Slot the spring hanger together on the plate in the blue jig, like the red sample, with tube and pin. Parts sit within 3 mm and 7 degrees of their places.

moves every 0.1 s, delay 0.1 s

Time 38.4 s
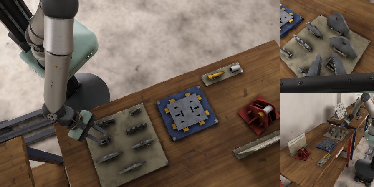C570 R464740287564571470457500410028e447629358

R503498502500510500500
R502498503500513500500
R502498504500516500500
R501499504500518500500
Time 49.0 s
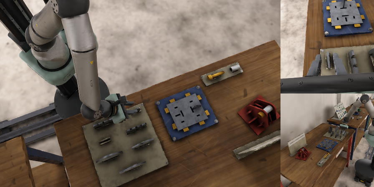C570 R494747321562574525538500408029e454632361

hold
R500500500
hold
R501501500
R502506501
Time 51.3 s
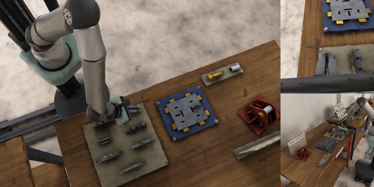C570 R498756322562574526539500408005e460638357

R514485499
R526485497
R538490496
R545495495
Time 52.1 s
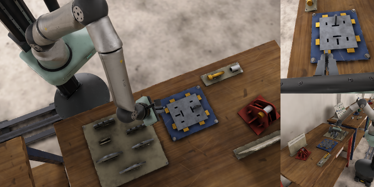C570 R528749319561575526539501408005e465641363

R540506495e518520499
R532510497
R520511498
R510511498
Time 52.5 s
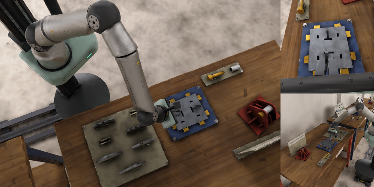C570 R544752318561575526539500408005e473650363

R504507499
hold
hold
hold
hold
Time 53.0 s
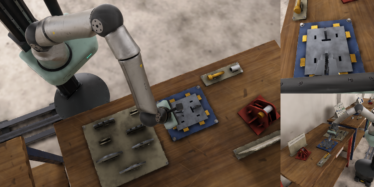C570 R546755317562575526538500408005e475653362

R499501500
R500502500
R500503500
R500504500
R500504500
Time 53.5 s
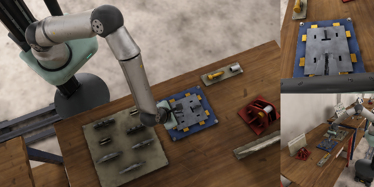C570 R546756317562575526539500408005e476653362

R500504500
R500505500
R500504500
R500502500
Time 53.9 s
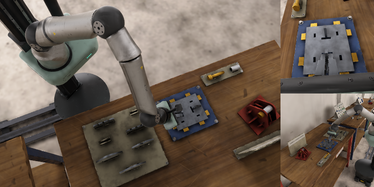C570 R546758317561575526539500408005e476654361

hold
hold
R500501500500500500513
R500500500
hold
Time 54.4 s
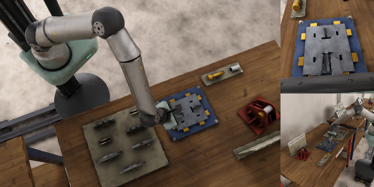C570 R546758317562574526538500408018e476654361

hold
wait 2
R496493498500500500510
R493487497
R492484497
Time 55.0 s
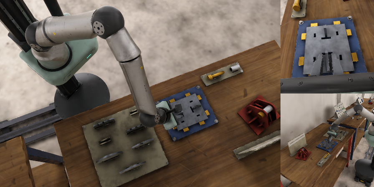C570 R546757317562574526538500408029e476653361

R493484497
R492485497
R489486496
R478488493
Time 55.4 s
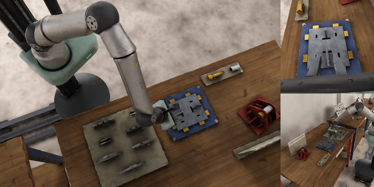C570 R542750316562574526538500408028e472649362

R466490489500500499500
R458494487
R454498486e487491491
R452499485e488493489
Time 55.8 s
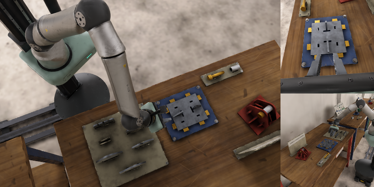C570 R528745311563574525538499408028e466643359

R452500484e487494486
R453501485501500500500e487496485
R455502486e489498484
R460505487e492500484
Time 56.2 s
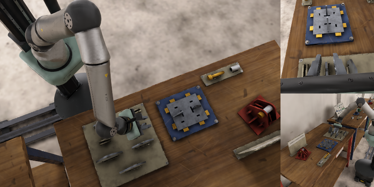C570 R507745304563573526538500408028e460640354

R467509489500500499500e495504484
R479512493
R489511497
R496507499
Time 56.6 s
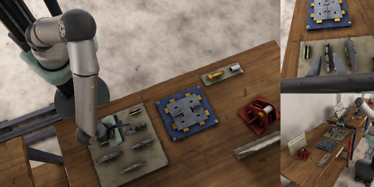C570 R492749299564573526538500407028e458641347

hold
hold
hold
R505505502
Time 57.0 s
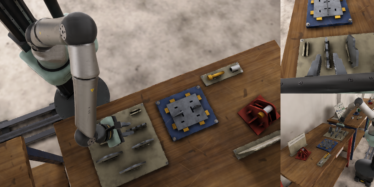C570 R491750299564573526538500408028e458642346

R510511504500499501492
R513515505
R513516505
R511515505
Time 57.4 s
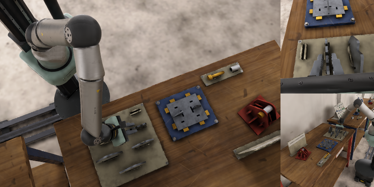C570 R496756301563573527539500408020e461645345

R509511503
R505505502
hold
R500500500
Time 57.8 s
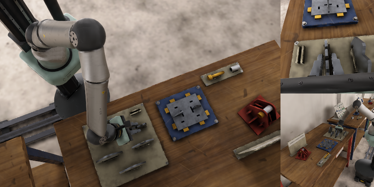C570 R499759302563573527539500408020e463648345

R500500500500500500480
hold
hold
hold
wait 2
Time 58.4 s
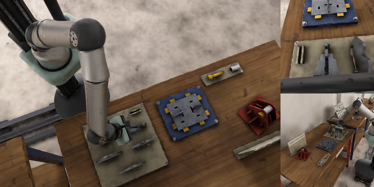C570 R499760302563573527539500408006e463648345

R500493500
R500487500
R500485500
R501484500
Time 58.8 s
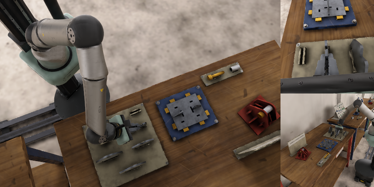C570 R499756302563573526539500408006e462646346

R504477501
R509471502e493485515
R520470503e496487518
R531474506e499491517
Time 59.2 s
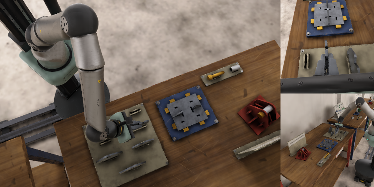C570 R502745303563573526539500408006e459640351

R540483507e505498515
R546492508
R550498509
R550499509
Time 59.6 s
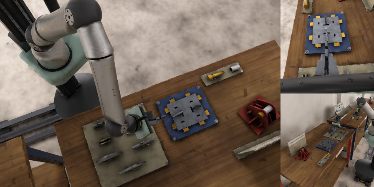C570 R521739306562574527539500408006e461639357

R549500508
R549501508
R548503509
R544507508
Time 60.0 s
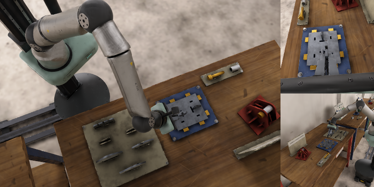C570 R543739310562574527539500408006e468645360

R536513506e518521503
R528518505
R519523503500501499500
R511526501
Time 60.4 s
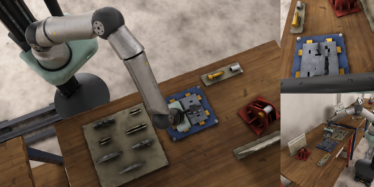C570 R558746313562573527539500408006e476654361

R505522500
R502516499
R500508500
hold
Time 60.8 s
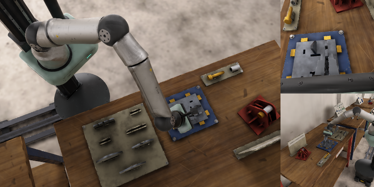C570 R560755313563573526538500408006e480661359

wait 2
R500500500
R500501500
R500503500
R500504500
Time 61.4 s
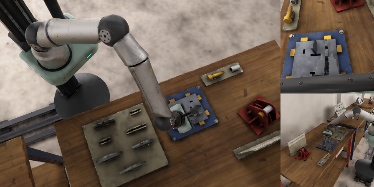C570 R560755314563573526538500408006e480661359

R500504500
R500504500
R500504500
R500504500
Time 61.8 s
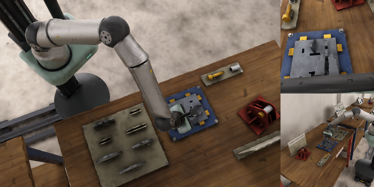C570 R560757314563573526538500408006e480662358

R500503500
hold
R500502500
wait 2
R500501500500500501512
hold
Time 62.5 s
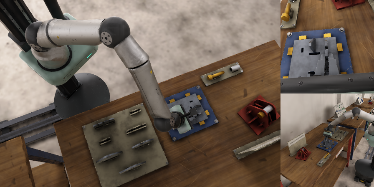C570 R560758314563573526538500408006e480663358

hold
hold
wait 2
R496492498
R492485497500500500510
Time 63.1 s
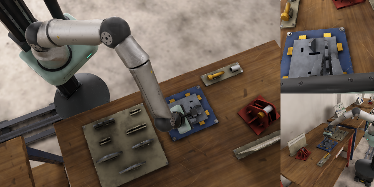C570 R560758314562574526538500408018e481663358

R491483497
R493484498
R494483498
R490483499
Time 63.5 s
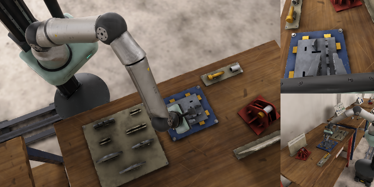C570 R557751312563574526538500408028e478658359

R477485499
R464488498
R454493496e484479502
R450498496
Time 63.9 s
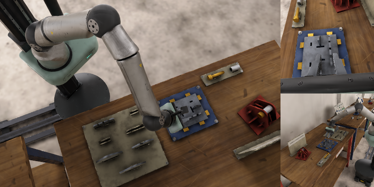C570 R547744311563574526538500408028e472650360

R449500497
R448501497
R447501497500500501500
R448501496
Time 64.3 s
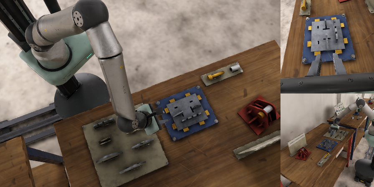C570 R524744310563573526538500408028e464641359

R448501496
R448501496500499501500e486491494
R448501497e487493493
R448502497500500501500e485493491
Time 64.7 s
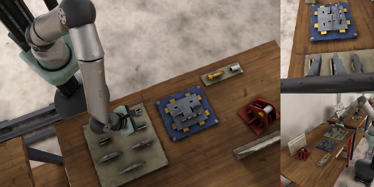C570 R501744308562574526538500408028e457636356

R448502496e485494489
R448501496e486495487
R449501497e487497486
R451503497e488500485
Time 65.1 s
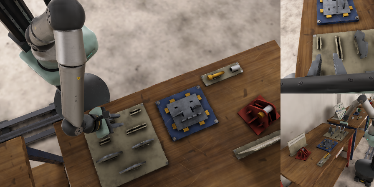C570 R477745306562574525538500407028e450633350

R457507497500500501500e491503484
R466510498e495505483
R478512499e500508485
R488511499
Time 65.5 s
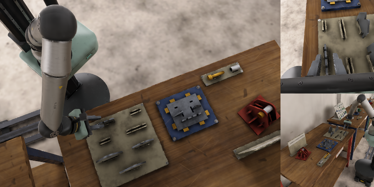C570 R458747305562575525538500407028e446634343

R495507499
hold
hold
hold
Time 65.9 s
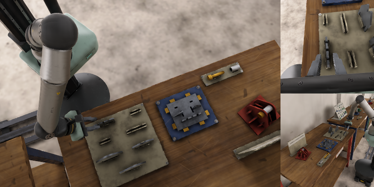C570 R455750304562575525538500407028e446637340

R505506502
R510512504500499500492
R513515505
R513516505
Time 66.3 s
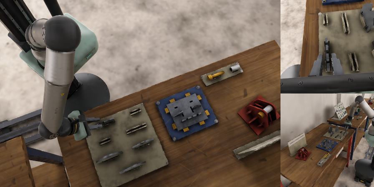C570 R458754306561575526539500408020e448638339

R511514505
R509511503
R505506502
hold
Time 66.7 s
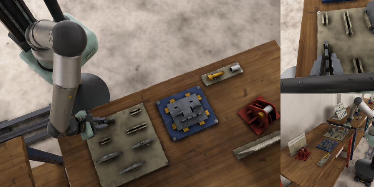C570 R463759307561575526539500408020e452642338

hold
R500500500500500501480
hold
hold
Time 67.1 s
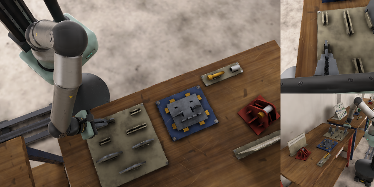C570 R463760307561575526539500408006e452642338

hold
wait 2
R500493500
R500487500
R501485500
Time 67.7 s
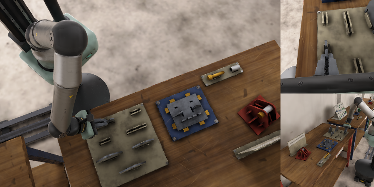C570 R463759307561575526539500408006e452641339

R504486501
R514485503e500490516
R525484506e502489521
R538488509e505491522
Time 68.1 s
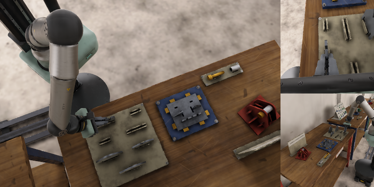C570 R466752308560575526539501408006e450636344

R545494511500500499500e508496521
R549498511e511500519
R549499512
R548500512
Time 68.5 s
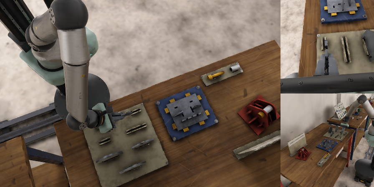C570 R485749313561575526539500408006e453634354

R548500512
R549500511
R549500511
R549500512e516509514
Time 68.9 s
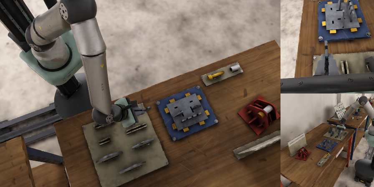C570 R507749318561575526539500408006e459636360

R548500512
R548500512
R548500511
R546501511
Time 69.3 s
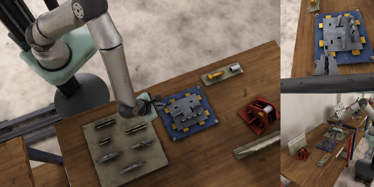C570 R529749324561575526539500408006e466640366

R544502510
R537505508
R529509507
R518511504e512514504
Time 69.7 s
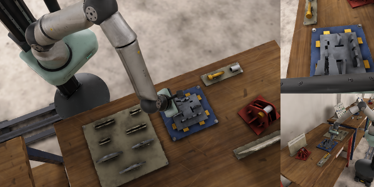C570 R548751329561575526539501408006e472647368

R509511501e509511503
R504506500e504505500
hold
R499500500
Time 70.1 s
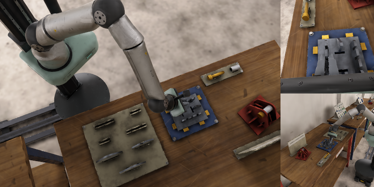C570 R554755330561575526539500408006e476652369

hold
hold
R499501500
R499502500
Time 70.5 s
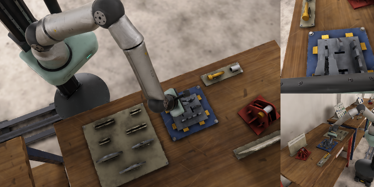C570 R553755330561575526539500408006e476652369

R500504500
R500504500
R500504500
R499504500
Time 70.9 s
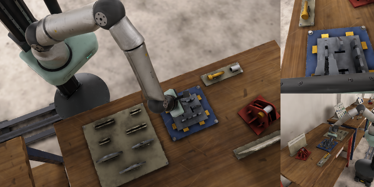C570 R553757330561575526539500408006e477652369

R500503500
R500503500
hold
hold
R500501500500500500512
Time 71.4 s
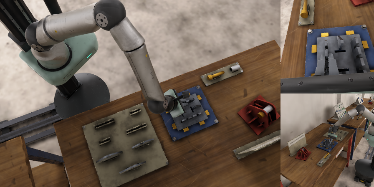C570 R553758330561575526539500408006e477653368

hold
hold
hold
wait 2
R496492498
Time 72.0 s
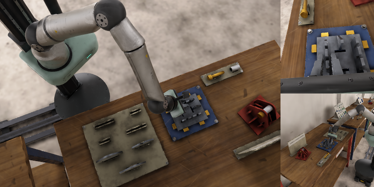C570 R553758330561575526539500408018e477653368

R492485497500500500510
R491483497
R493484497
R493484495
